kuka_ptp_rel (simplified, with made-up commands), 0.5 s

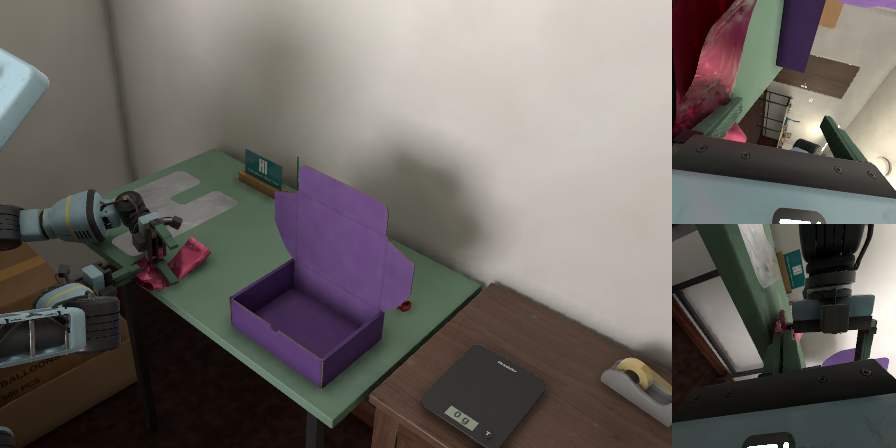R joints 95 -16 -124 79 -20 -86 -149, 490 195 14, 94 34 -5, 6 -3 100, 2. L joints 58 31 -27 85 -68 63 15, 563 121 67, 17 -97 -18, 2 -18 98, 109. Torso joints 374. Base. Camera 279 -1079 1000, 42 71 -56, 87 -48 5

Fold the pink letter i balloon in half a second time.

R: PTP_REL {A1 1.18, A2 0.53, A3 0.95, A4 2.04, A5 0.68, A6 -0.71, A7 -0.90}
R: GRIP(17.5)
L: PTP_REL {A1 -0.05, A2 0.03, A3 0.00, A4 0.14, A5 -0.03, A6 -0.06, A7 0.06}
L: GRIP(110.0)
